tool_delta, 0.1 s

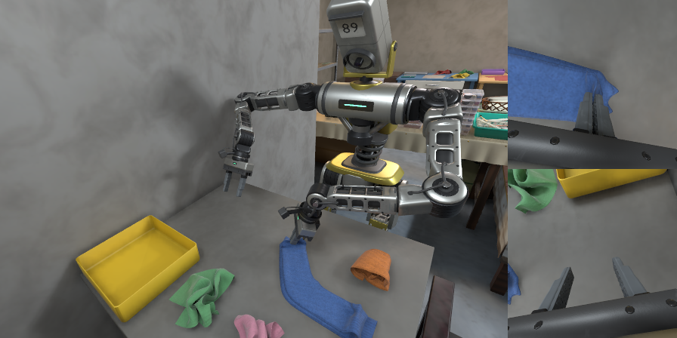R -126 501 808, -31 86 -39, -78 0 63, 60. L 84 602 632, -33 93 17, 6 -16 98, 3. Base. Camera 637, -4 45 89, 100 8 0

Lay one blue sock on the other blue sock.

R500500500 L504491491486500495501 B500500500
